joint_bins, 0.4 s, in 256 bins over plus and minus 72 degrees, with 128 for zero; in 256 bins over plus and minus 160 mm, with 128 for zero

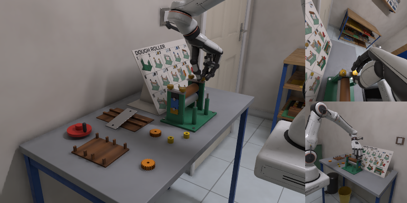R joints 0 12 106 -63 98 99, 515 -134 167, 1 -1 -100, -47 -88 0, 13, tips 14 50 175, 34 81 177, 9 86 178, -14 58 83, -30 58 75. Torso joints 483. Base. Camera 51 881 496, 54 -76 -38, -81 -58 1

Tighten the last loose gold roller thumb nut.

129 130 126 129 131 130 0 131 128 128 128 128 128 128 128 128 128 129 126 128 129 126 128 128 128 128
